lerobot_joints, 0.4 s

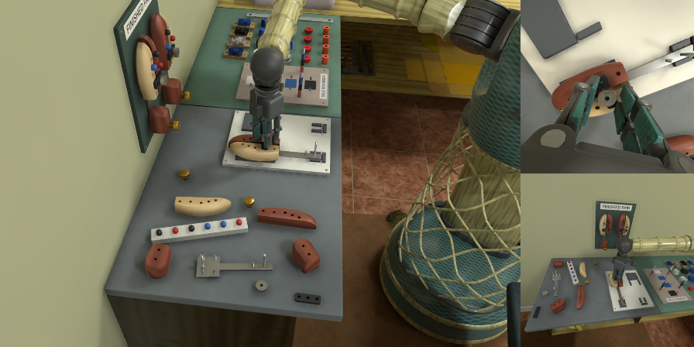R joints 130 85 46 115 -89 -85 -146, 576 -550 83, -1 1 -100, 10 100 0, 35. Torso joints 587. Base. Camera 1351 99 953, -53 -46 -71, -66 75 2
{"j1.pos": 129.9, "j2.pos": 85.4, "j3.pos": 45.7, "j4.pos": 114.9, "j5.pos": -89.2, "j6.pos": -85.0, "j7.pos": -146.1, "grip.pos": 31, "t1.pos": 587.2, "forward.pos": 0.0, "left.pos": 0.0, "turn_left.pos": 0.0}

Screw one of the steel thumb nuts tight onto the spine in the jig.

{"j1.pos": 130.1, "j2.pos": 85.3, "j3.pos": 45.4, "j4.pos": 115.0, "j5.pos": -89.4, "j6.pos": -84.9, "j7.pos": -162.0, "grip.pos": 1, "t1.pos": 587.2, "forward.pos": 0.0, "left.pos": 0.0, "turn_left.pos": 0.0}
